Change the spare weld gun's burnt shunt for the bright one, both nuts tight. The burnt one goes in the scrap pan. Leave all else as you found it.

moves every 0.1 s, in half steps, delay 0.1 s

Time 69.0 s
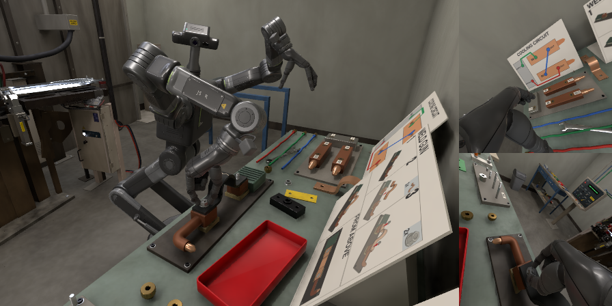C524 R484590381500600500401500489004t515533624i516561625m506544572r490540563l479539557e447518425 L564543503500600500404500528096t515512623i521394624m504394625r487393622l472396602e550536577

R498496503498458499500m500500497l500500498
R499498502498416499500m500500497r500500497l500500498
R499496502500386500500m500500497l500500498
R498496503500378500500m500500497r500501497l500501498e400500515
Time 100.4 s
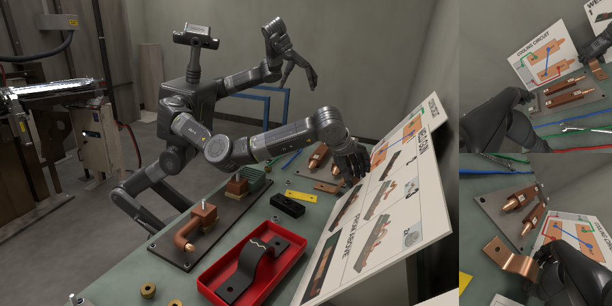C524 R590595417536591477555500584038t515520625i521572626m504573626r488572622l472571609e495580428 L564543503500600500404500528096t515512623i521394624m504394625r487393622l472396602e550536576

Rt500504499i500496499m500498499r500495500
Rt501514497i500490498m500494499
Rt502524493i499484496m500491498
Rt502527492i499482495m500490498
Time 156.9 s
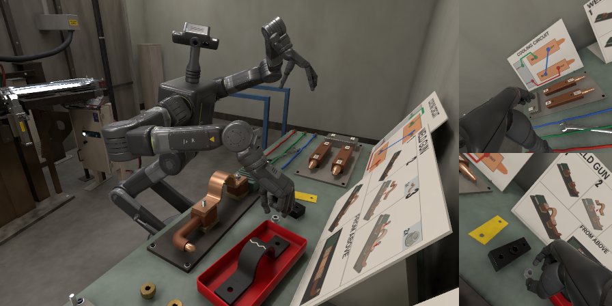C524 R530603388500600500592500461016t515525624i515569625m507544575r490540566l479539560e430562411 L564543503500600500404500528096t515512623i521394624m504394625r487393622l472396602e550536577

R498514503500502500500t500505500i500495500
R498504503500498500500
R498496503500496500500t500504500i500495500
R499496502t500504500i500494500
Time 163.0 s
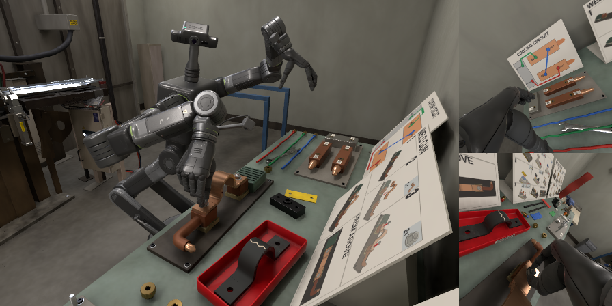C524 R484589381500600500471500404005t516533624i516560625m507545562r490543556l478542551e418568414 L564543503500600500404500528096t515512623i521394624m504394625r487393622l472396602e550536576

R498498503502514501500
R498498503500514500500
R498498503500514500500
R498498503500514500500
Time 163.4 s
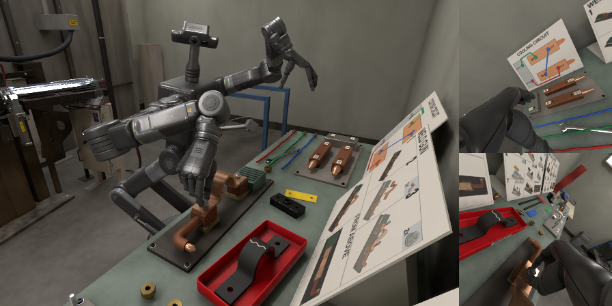C524 R484589381500600500461500408005t516533624i516560625m507545562r490543556l478542551e419563414 L564543503500600500404500528096t515512623i521394624m504394625r487393622l472396602e550537576

R501498503499516502500e507474500
R498498503499516502500e505460503
R498498503500516500500e507454504
R501496503500516500500e505456503
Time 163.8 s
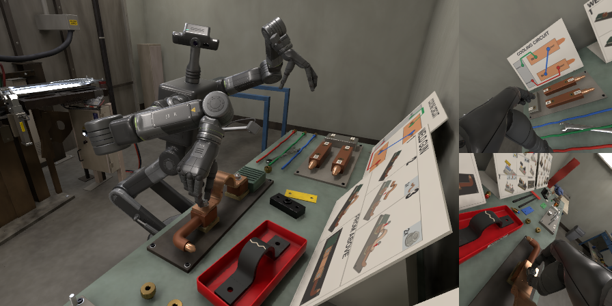C524 R484589381500600500453500412005t516532624i516559625m507545562r490543556l478542551e420560414 L564543503500600500404500528096t515512623i521394624m504394625r487393622l472396602e550537576

R501498503500516500500e509470501
R500498504500514500500e509478501
R498498503500520500500e513472501
R499498502500532500500e522458502
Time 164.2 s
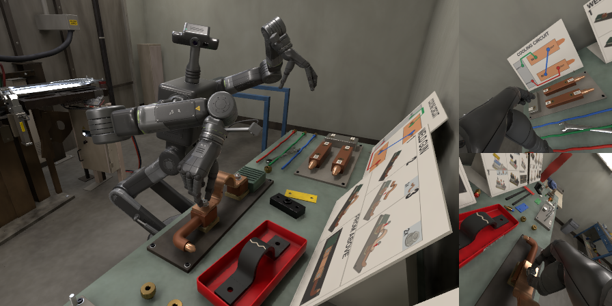C524 R484589381500600500444500417005t516533624i516560625m507545562r490543556l478542551e421553414 L564543503500600500404500528096t515512623i521394624m504394625r487393622l472396602e550537576

R499498502500544500500e533446504
R501498503500550500500e540436508
R501498503500550500500e542434512
R498498503500564500500e555422518
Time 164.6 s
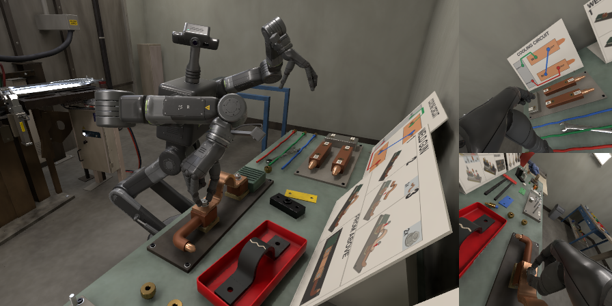C524 R484589381500600500423500437005t515533624i516560625m507545562r490543556l478542551e427543415 L564543503500600500404500528096t515512623i521394624m504394625r487393622l472396602e550537576

R496498502500590500500e579408529
R498498503500590500500t501506499i501494499e585418530
R501498503500556500500t500501500i500501500e557454522
R499498502501522498500t500499500i500501500
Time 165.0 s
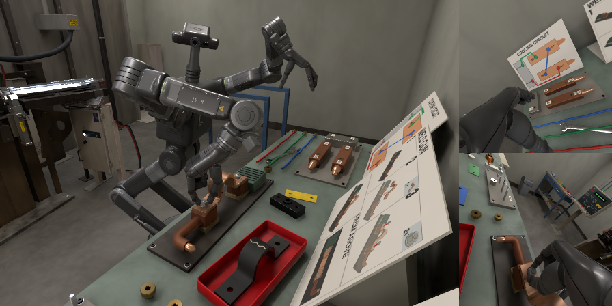C524 R484589381499600500401499484005t515533624i516560626m507545562r490543556l478542551e440527420 L564543503500600500404500528096t515512623i521394624m504394625r487393622l472396602e550537576

Rt500498500i500501500
Rt500497500i499501500
Rt500497500i499502500
R501496503498474499500t500497500i499503500e498476515
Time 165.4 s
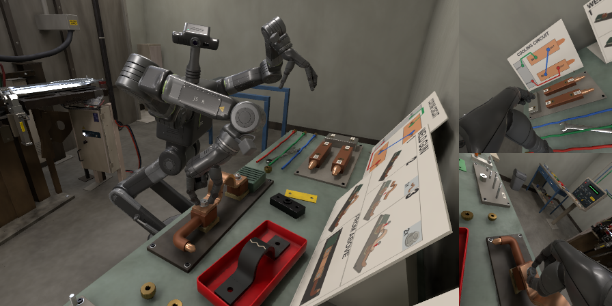C524 R484589381500600501401500489009t515530624i515562626m507545562r490543556l478542551e443525421 L564543503500600500404500528096t515512623i521394624m504394625r487393622l472396602e550537576

R499496502498432499500t500499500e473458528
R498494503498394499500
R495496504500378500500i500501500m500500502r500499502l500499501
R498498503500376500500m500500504r500499504l500499503
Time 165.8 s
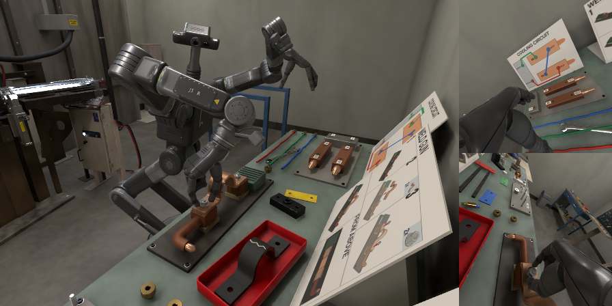C524 R484589381500600500417500444012t515528624i515565626m507545562r490543556l478542551e438519425 L564543503500600500404500528096t515512623i521394624m504394625r487393622l472396602e550537576

R499498502500378500500m500499508l501498506
R501498503500376500500t500499500m500499504r500499506
R500496504500376500500m500498505l500500502
R500496504497382501500m499499504r500499505l500500502e407526536
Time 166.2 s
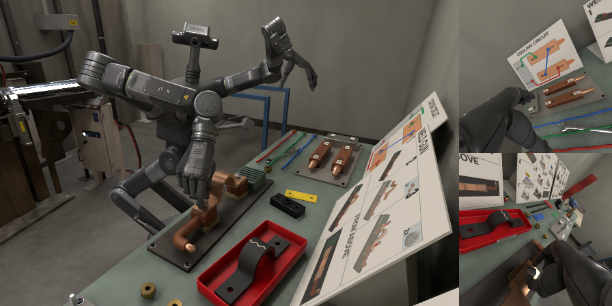C524 R484590381500600501486501401012t515528624i515566626m507544569r490541562l479539556e416524428 L564543502500600500404500528096t515512623i521394624m504394625r487393622l472396602e550537576

R498496503498390499500m499500505r500500502
R497496501498400499500m500500502r500500502
R498496499498406499500m500501502l500500502
R498496499498406499500e461580487
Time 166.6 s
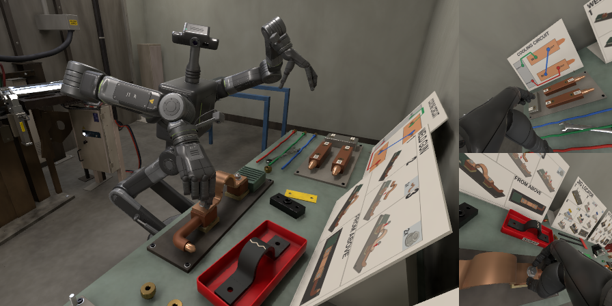C524 R484589381500600500555500416012t514527624i515566626m506543573r490541566l478539558e400529434 L564543503500600500404500528096t515512623i521394624m504394625r487393622l472396602e550537576

R499498502500406500500l501500501e476604471
R501496503500404500500
R501498503500402500500t500502500i500496499
R501496503499392502500t501505500i501493499
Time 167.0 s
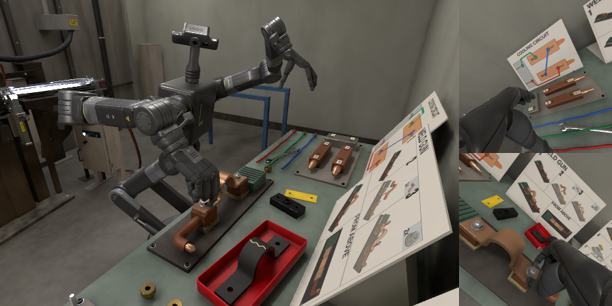C524 R484590381500600500593500464012t514527624i515566626m506544574r490541566l479539559e395546430 L564543502500600500404500528096t515512623i521394624m504394625r487393622l472396602e550537576

R501496503499386502500i501494500
R501496503498414499500t500504500i499500500
R499498502501458498500t500504500i500502500
R496498502500488500500t500502499i501496499
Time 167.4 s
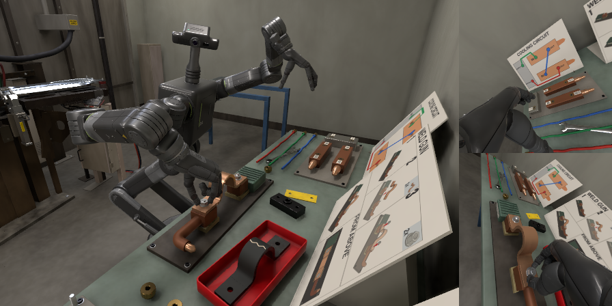C524 R484589381501600500596499527006t515531625i515562626m506544575r490541566l479539559e404556421 L564543502500600500404500528096t515512623i521394624m504394625r487393622l472396602e550537576

Rt500506498i501490498m500499498r500500498l500500499
Rt501510497i502487496m500500497r500500497l500500497
Rt501510497m500500497
Rt501511497i502488496m500500497r500500497l501500497
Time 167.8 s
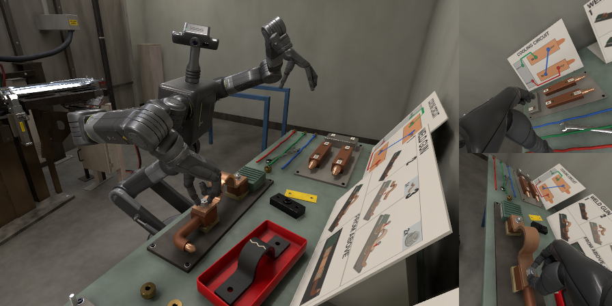C524 R484589381500600500596500529004t515533624i516560625m506544572r490541564l479539557e405556420 L564543503500600500404500528096t515512623i521394624m504394625r487393622l472396602e550537576

R498498503500518500500m500500497r500500497
R498498503499560502500m500500497r500500497l501501498
R496498502499596502500m500500497r500500497l500500498
R496498502498608499500e446450548
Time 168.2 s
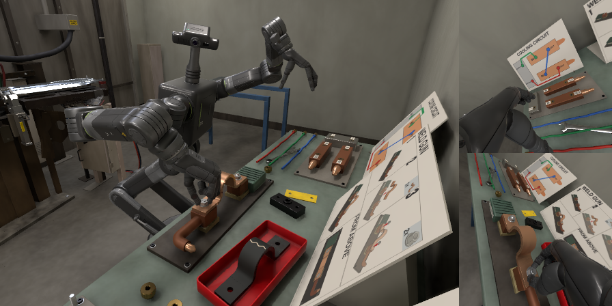C524 R484589381499600500600501506004t514533624i516560625m506544569r490540560l479540554e402555422 L564543503500600500404500528096t515512623i521394624m504394625r487393622l472396602e550537576

R497498501498606499500m500500497r500501497l500500498
R499498502498600499500
R499498502500596500500t503510497m500500497
R498498503500596500500m500500497r499501499l500501499
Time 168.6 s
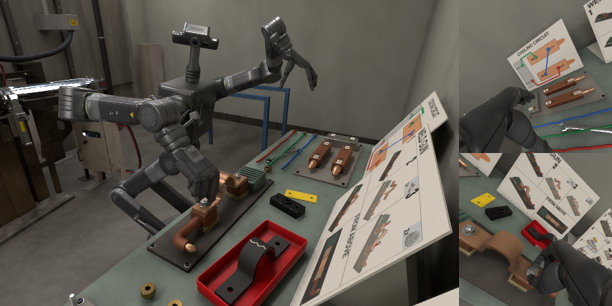C524 R484589381500600500581500441004t514533624i516560625m506544566r491541557l479540552e395544430 L564543503500600500404500528096t515512623i521394624m504394625r487393622l472396602e550537576

R498498503500600500500e532462494
R498498503498602499500
R499498502498610499500m500501499r500501499l500501499e562498459
R499498502499616502500
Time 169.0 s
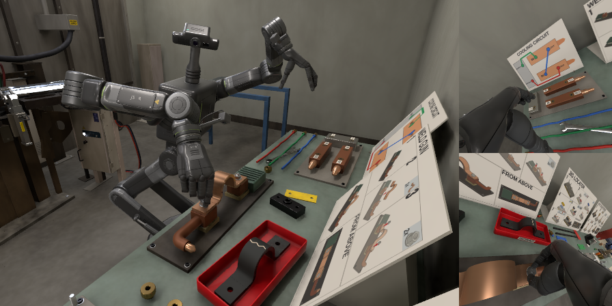C524 R484589381500600500527500404004t515533624i516560625m507544563r490542557l478541551e400535430 L564543503500600500404500528096t515512623i521394624m504394625r487393622l472396602e550537576

R499498502499618502500
R499498502499612502500e592534445
R499498502500606500500
R498498503500600500500e585490478
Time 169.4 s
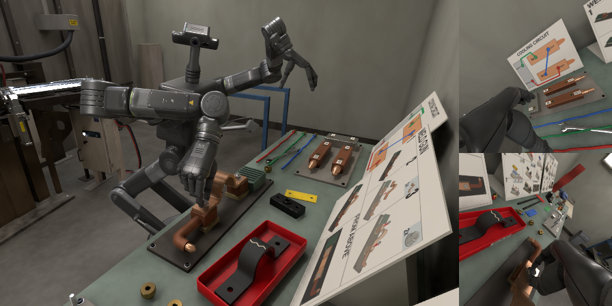C524 R484589381500600500453500412005t515533624i516560625m507545562r490543556l478542551e416538420 L564543503500600500404500528096t515512623i521394624m504394625r487393622l472396602e550537576

R496498502500598500500e588438503
R498498503502606501500e603398527
R500498504500610500500t502509498i501492498e612404536
R501496503500582500500t500504499i500497499e590434531
